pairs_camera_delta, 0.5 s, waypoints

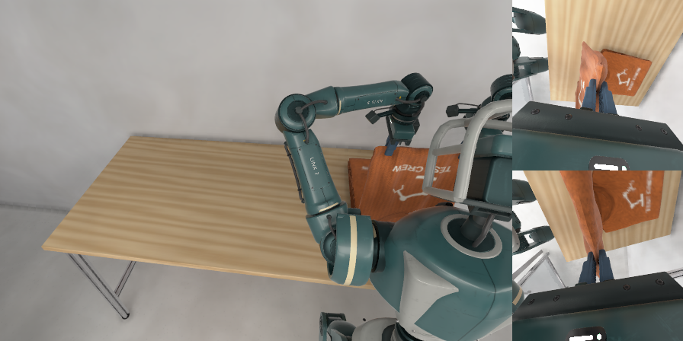R 593 -49 829, 4 65 76, 14 -76 64, 8. L 393 -61 856, 5 65 76, 15 -76 63, 7. Base. Camera 1751, -4 -74 -67

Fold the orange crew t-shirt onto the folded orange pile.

R: position x=+9 y=+15 z=+2 rotation rx=-0.9 ry=+0.3 rz=-0.7 grip=-3 | L: position x=+9 y=+15 z=+2 rotation rx=-0.9 ry=-0.1 rz=-0.2 grip=-3 | base forward=+0 left=+0 turn_left=+0.0
